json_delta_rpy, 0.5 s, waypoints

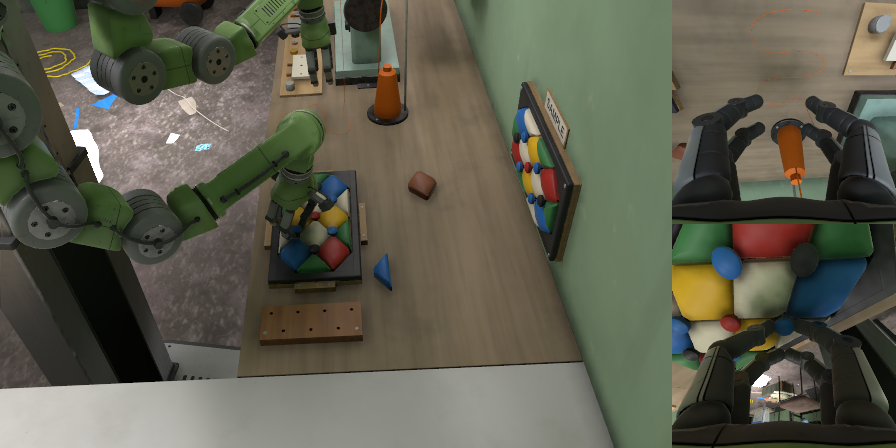R 335 138 835, -22 11 -97, -45 -89 0, 17, tips 18 -16 147, 18 17 146, -18 7 143, -18 -6 143. L 328 586 929, 6 8 -99, -17 98 7, 46, tips 18 31 146, 18 -31 147, -18 -31 146, -18 31 146. Base. Camera 643 -774 1704, -17 72 -68, 98 17 -6

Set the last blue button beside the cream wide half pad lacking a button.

{"right": {"position": {"x": 0.4, "y": 0.4, "z": -3.3}, "rotation": {"roll": 0.1, "pitch": -0.1, "yaw": 0.0}, "grip": 0.02, "thumb": {"thumb_x": 0.0, "thumb_y": 4.6, "thumb_z": -2.1}, "index": {"index_x": 0.0, "index_y": -7.4, "index_z": -2.5}, "middle": {"middle_x": 0.0, "middle_y": -2.3, "middle_z": -0.9}, "ring": {"ring_x": 0.0, "ring_y": 2.3, "ring_z": -0.9}}, "left": {"position": {"x": 0.1, "y": 0.0, "z": -0.1}, "thumb": {"thumb_x": 0.0, "thumb_y": -0.4, "thumb_z": 0.0}, "index": {"index_x": 0.0, "index_y": 0.2, "index_z": 0.0}, "middle": {"middle_x": 0.0, "middle_y": 0.7, "middle_z": -0.4}, "ring": {"ring_x": 0.0, "ring_y": -0.5, "ring_z": -0.3}}, "base": {"forward": -0.1, "left": 0.0, "turn_left": 0.0}}
